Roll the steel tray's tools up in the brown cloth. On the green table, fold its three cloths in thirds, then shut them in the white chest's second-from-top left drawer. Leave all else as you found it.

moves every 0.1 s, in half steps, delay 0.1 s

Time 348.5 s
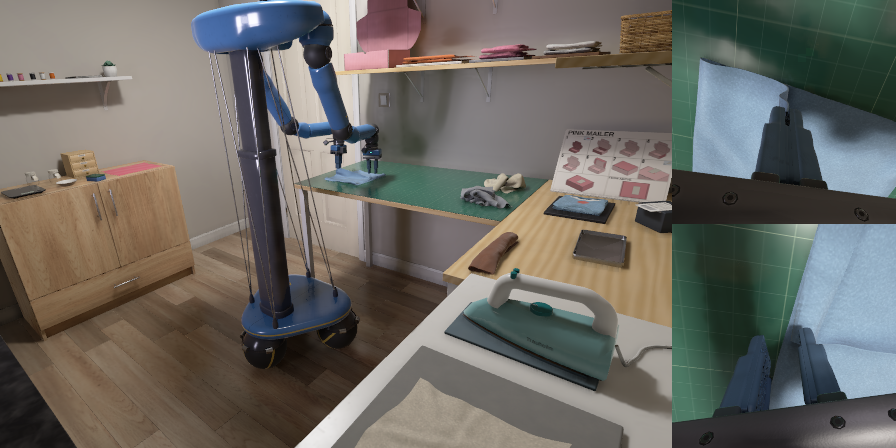C521 R545633788500600500406500533027e505562719 L498631820493599492565511576002e437562779

R489496509500464500500
R491498508500464500503
R491498508500466500500
R489498509500466500500
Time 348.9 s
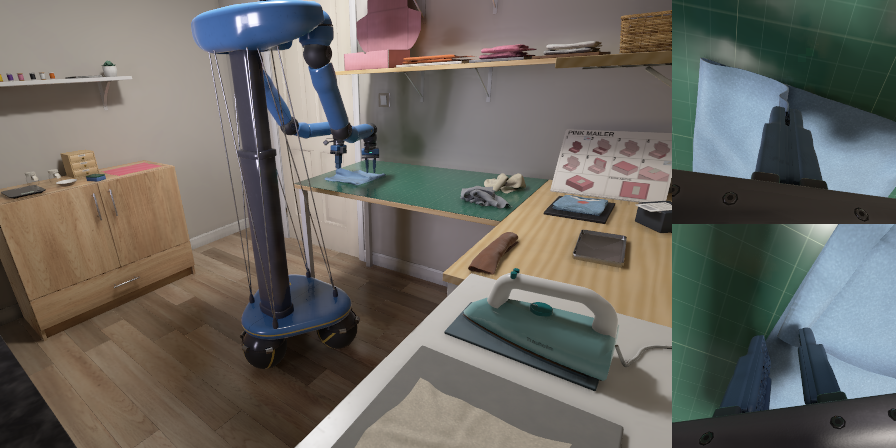C521 R543633790500600500400500506027e504562720 L498631820493599492565510576002e437562779

R489498509500466500500
R491498508500466500500
R491496508500464500500
R489496509500464500500
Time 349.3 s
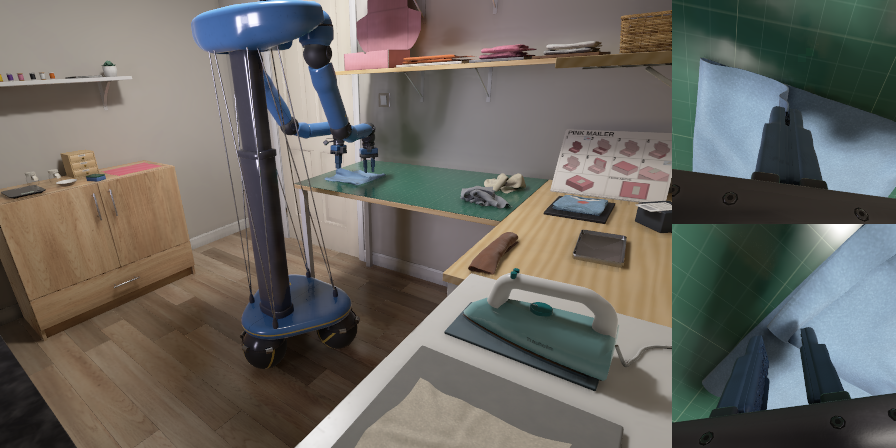C521 R541632792500600500402500480030e504562721 L498631820493599492565511576002e437562779

R489498509500466500500
R489498509500466500503
R489496509500466500500
R489496509500466500500
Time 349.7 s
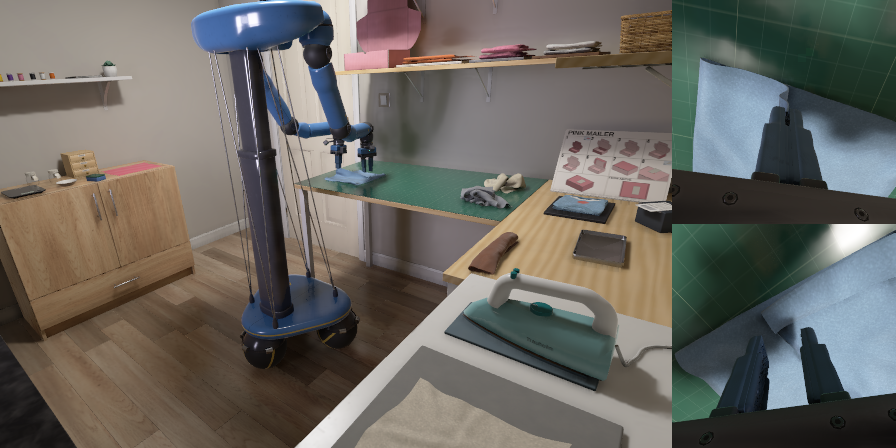C521 R538632794500600500411500454030e503561722 L498631820493599492565510576002e437562779

R491498508500466500500
R491498508500466500500
R491498508500466500500
R491498508500468500500
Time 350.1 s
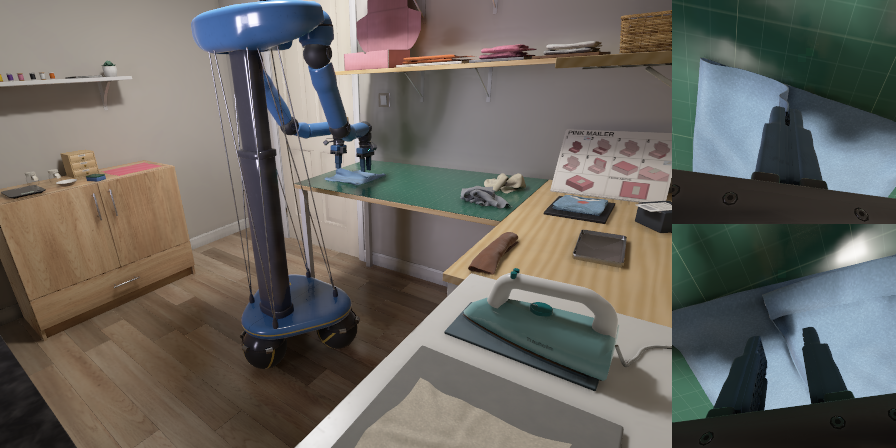C521 R536631796500600500426500433033e503561724 L498631820493599492565510576002e437562779

R494498505500480500500
hold
hold
R499512498500500500497
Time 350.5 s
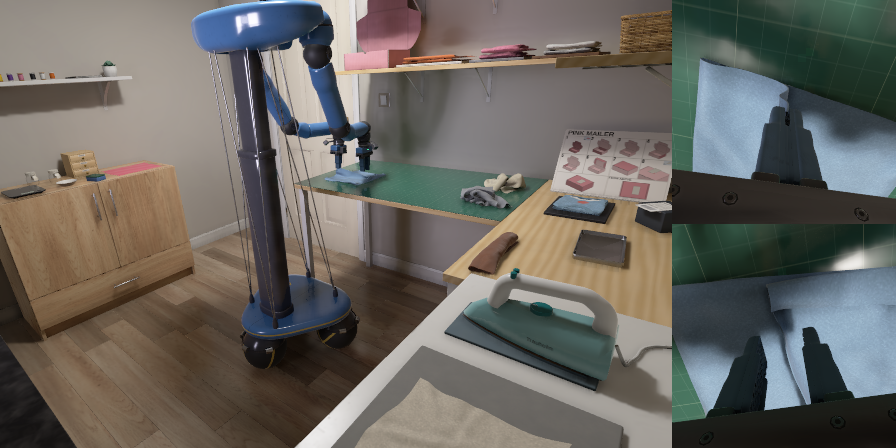C521 R535631797500600500435500424033e502561724 L498631820493599492565510576002e437562779

R496524498
R496528498
R497528500
R497528500500500500496
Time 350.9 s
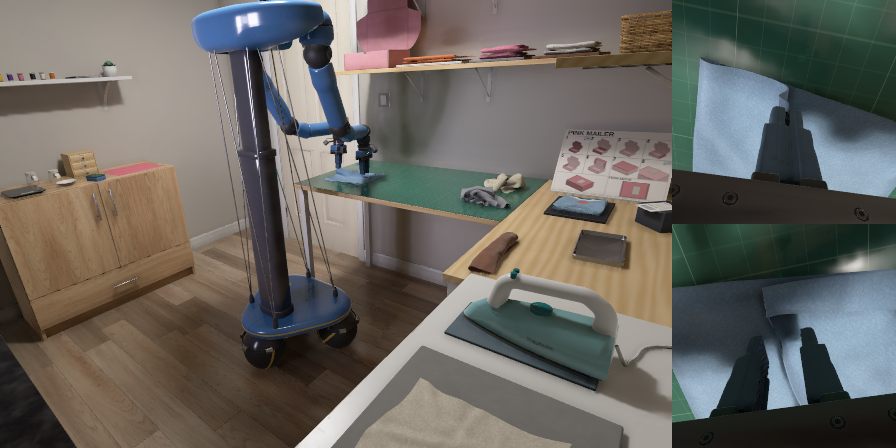C521 R534637796500600500435500424030e502560725 L498631820493599492565510576002e437562779

R496524498
R497514500
hold
hold
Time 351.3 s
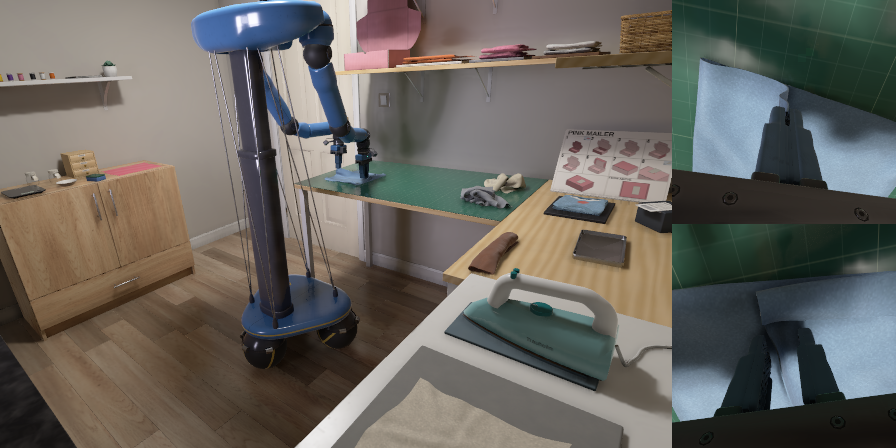C521 R534641796500600500435500424026e503559726 L498631820493599492565510576002e437562779

hold
R499500498500500500474
hold
hold
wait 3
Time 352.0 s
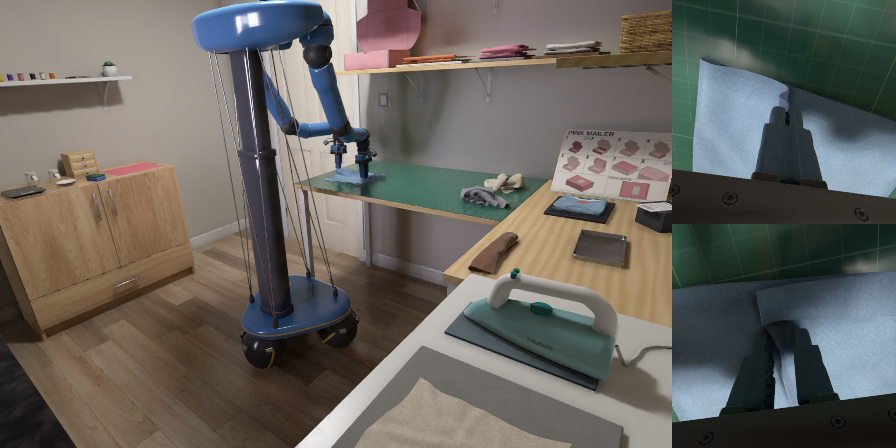C521 R534641796500600500435500424014e503560726 L498631820493599492565511576002e437562779

hold
hold
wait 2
R493470492502500499500 L497480497505500496500
R487442485505500496500 L493462492508500493500
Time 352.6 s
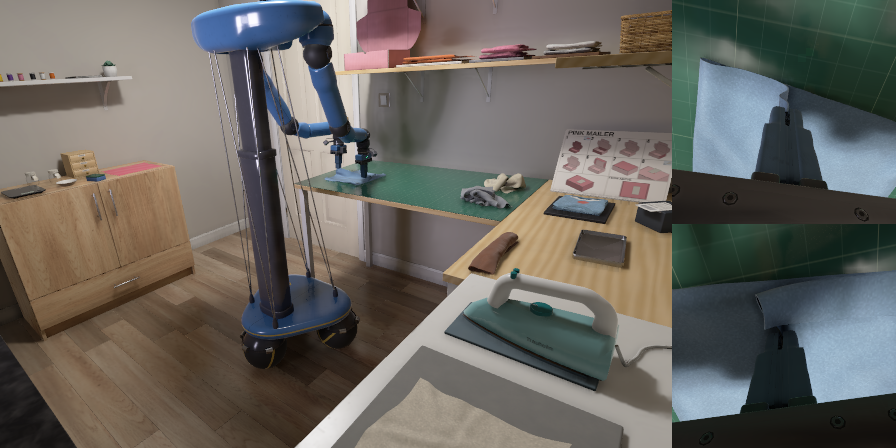C521 R534640796500600500435500424002e502561724 L498631820493599492565510576002e436562778

R482432482505500496500 L490454488509500492500
R480432480505500496500 L491452487509500492500
R483432483505500496500 L494454490509500492500
R484434485503500497500 L493456492509500492500
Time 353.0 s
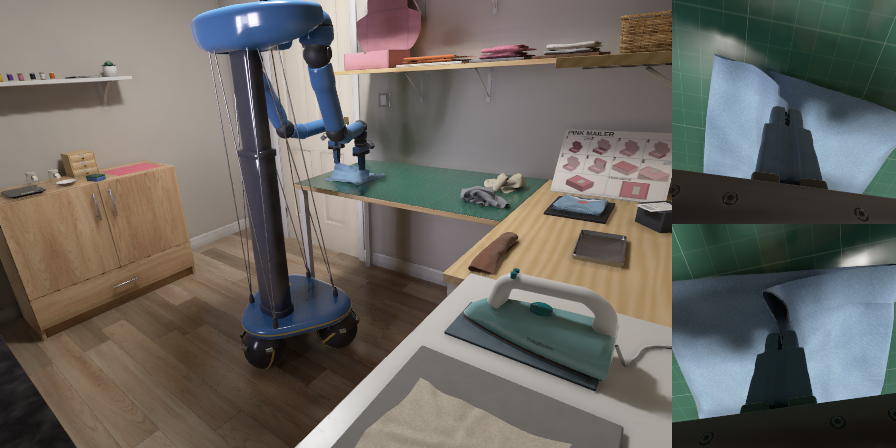C521 R531627793503600503435505424002e498565717 L496622818499600499565502576002e431565774

R485432486503500497500 L493454492509500492500
R487430488505500496500 L495448494511500491500
R489426491512500490500 L495438497515500487500
R492422497520500483500 L496428498520500483500
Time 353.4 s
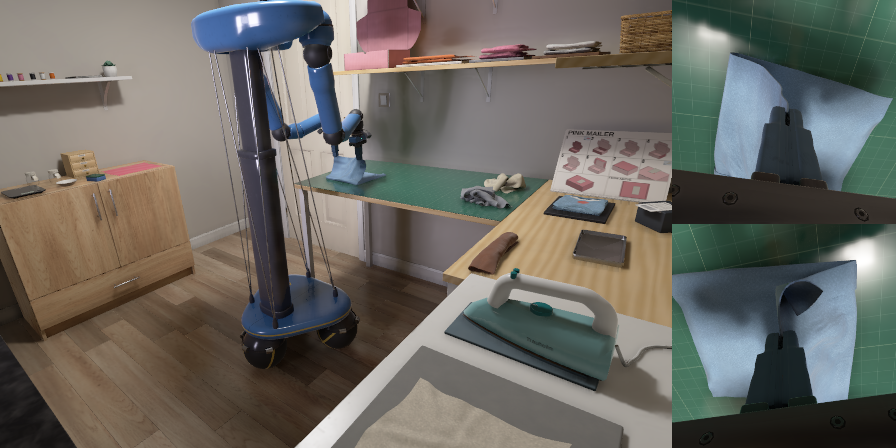C521 R527612790506600507435509424002e495567712 L495611817506600506565492576002e426568770

R494418500523500480500 L497420500523500480500
R498416501523500480500 L498418501523500480500
R498416501523500480500 L498416501523500480500
R500416503523500480500 L500416503523500480500
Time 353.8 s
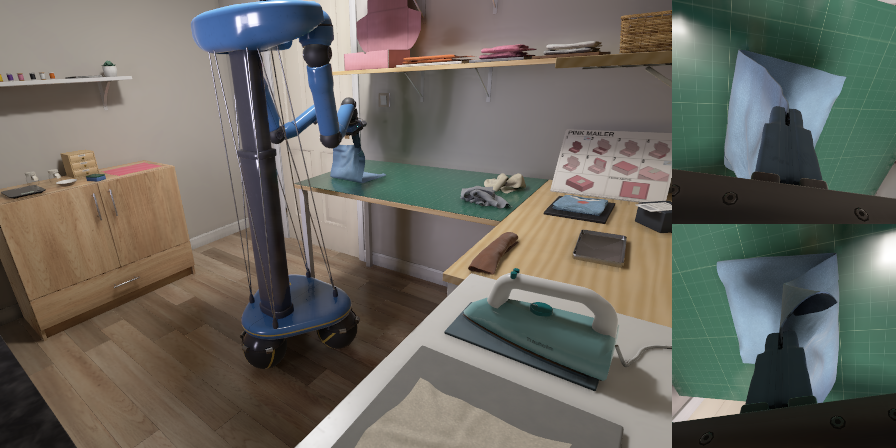C521 R526594789519595523438530427002e491569706 L494594817520595522562470573002e420570765

R500418506523500480500 L500418506526500481500
R502416509524500479500 L502416509526500481500
R508418512526500478500 L508418512524500479500
R513418518526500478500 L516418518526500478500
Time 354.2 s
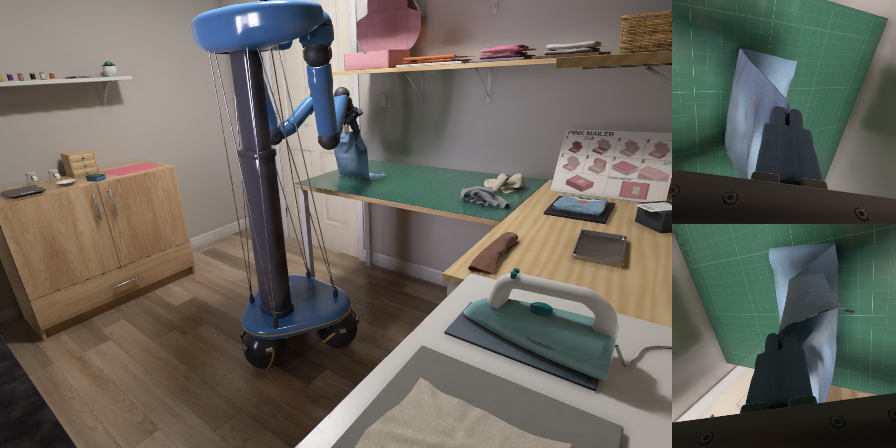C521 R526575790533586539444551435002e489570704 L494575818533586539556449565002e417571762

R520420523526500478500 L520420523526500478500
R522420526526500478500 L521420524526500478500
R522420526526500478500 L522420526527500477500
R521418524527500477500 L521418524527500477500
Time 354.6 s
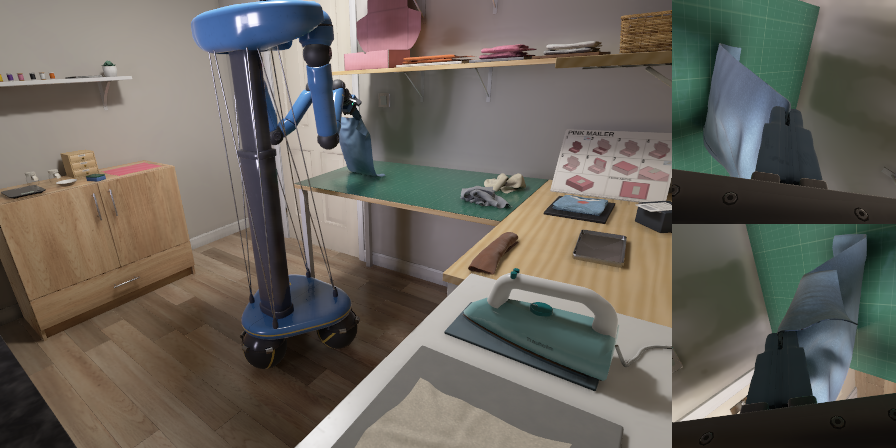C521 R531555795548568556456574448002e489569706 L498555823548568556544426551002e419570763

R520418523527500477500 L520418523527500477500
R518418524527500477500 L520418523527500477500
R518418524527500477500 L520418523526500478500
R518424521524500479500 L518424521524500479500
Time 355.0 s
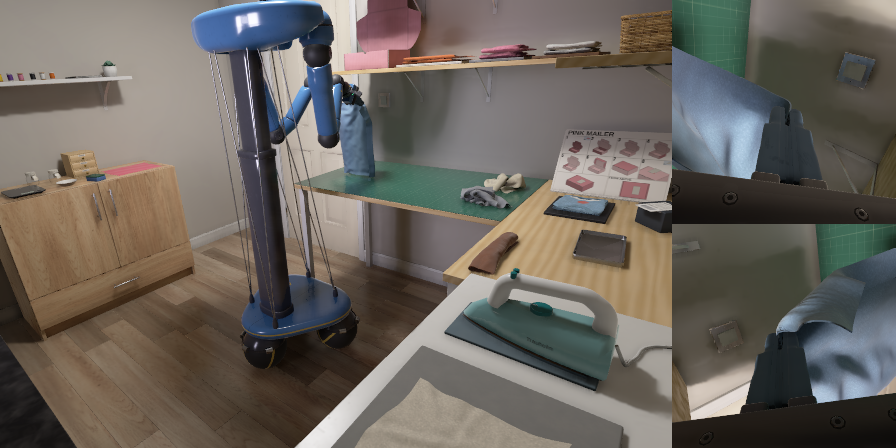C521 R535537801558546567471589465002e489569709 L503537828558546568530411535002e422570764

R510452512515500487500 L512452514517500486500
hold
hold
hold
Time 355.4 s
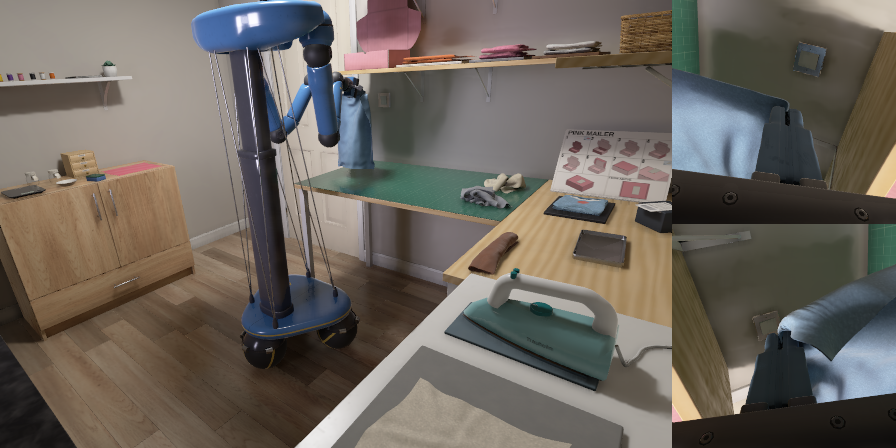C521 R537529803561535571478594473002e490568710 L505529831561534571522406526002e423569765

R500500500
hold
R501500502
R501502502 L501500502
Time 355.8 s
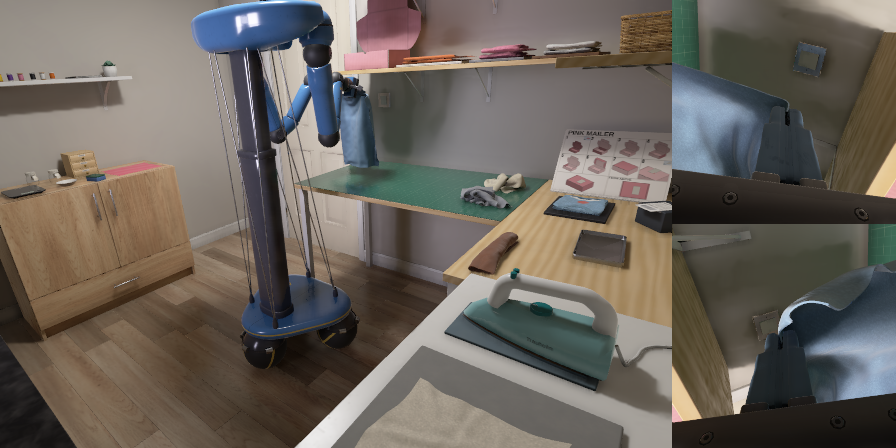C521 R537529803561535571478594473002e490568710 L505529830561534571522406526002e423569764

hold
R500500500 L500500500
hold
hold
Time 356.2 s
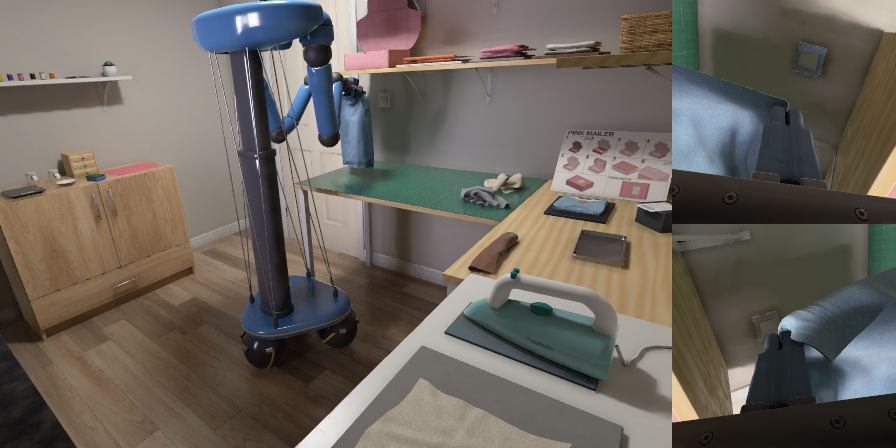C521 R537529803561535571478594473002e490568710 L505529831561534571522406526002e423569765

hold
hold
hold
hold
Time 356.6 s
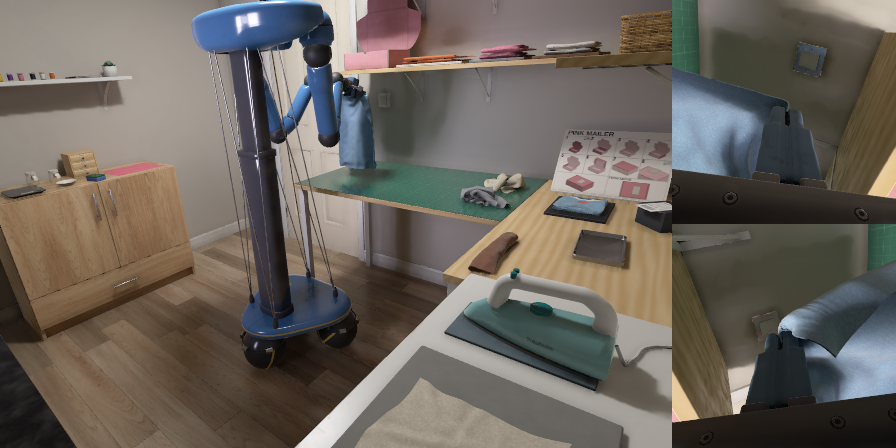C521 R537529803561535571478594473002e490568710 L505529831561534571522406526002e423569765

hold
hold
hold
hold
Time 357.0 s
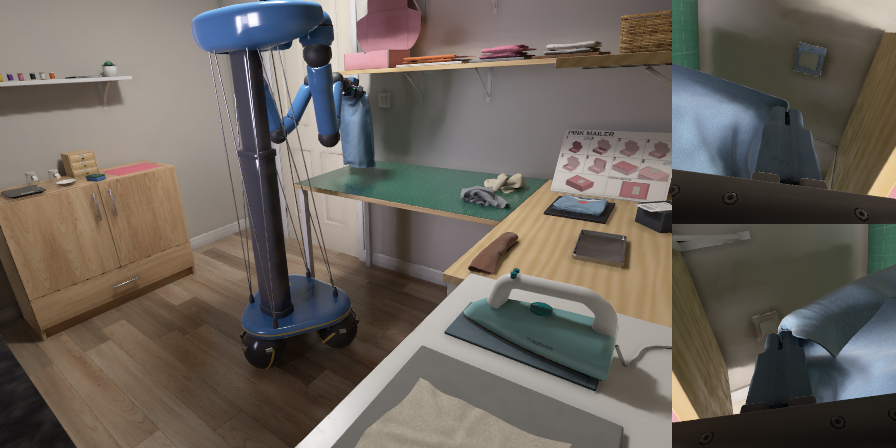C521 R537529803561535571478594473002e490568710 L505529831561534571522406526002e423569765

hold
hold
hold
hold
